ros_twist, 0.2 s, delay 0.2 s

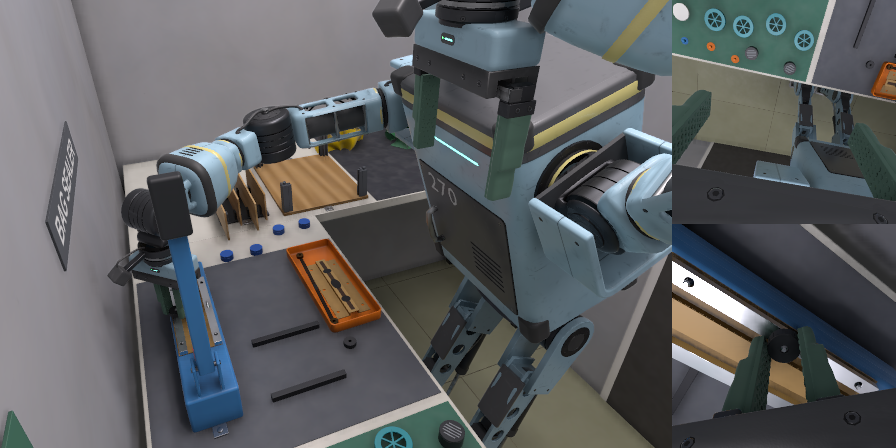R 622 -120 923, 0 0 -100, 75 -67 0, 24. L 335 289 1344, 0 0 -100, 0 -100 0, 110. Base. Camera 592 634 1529, -31 -79 -53, -93 37 -1

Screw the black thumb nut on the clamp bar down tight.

right_twist: {linear: {x: 0.003, y: -0.001, z: 0.000}, angular: {x: 0.00, y: 0.00, z: 0.00}}
right_gripper: {position: 0.034}
left_twist: {linear: {x: 0.000, y: 0.000, z: 0.000}, angular: {x: 0.00, y: 0.00, z: 0.00}}
left_gripper: {position: 0.110}
cmd_vel: {linear: {x: 0.000, y: 0.000}, angular: {z: 0.00}}
